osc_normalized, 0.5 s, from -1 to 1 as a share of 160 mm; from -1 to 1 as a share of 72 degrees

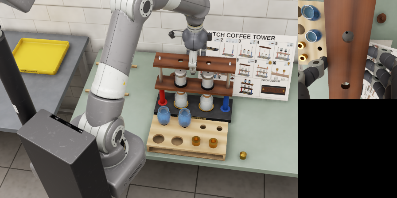R 641 -2 300, 3 1 -100, 92 38 4, 74, tips 0 -51 176, 30 46 178, 0 46 178, -30 46 178. Base. Camera -469 -607 1451, 53 42 -74, 55 -83 -7

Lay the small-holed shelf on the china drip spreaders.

[0.000, 0.001, 0.052, -0.001, 0.000, -0.008, -0.09, 0.000, -0.187, 0.030, 0.000, 0.119, 0.013, 0.000, 0.119, 0.013, 0.000, 0.119, 0.013, 0.000, 0.000, 0.000]
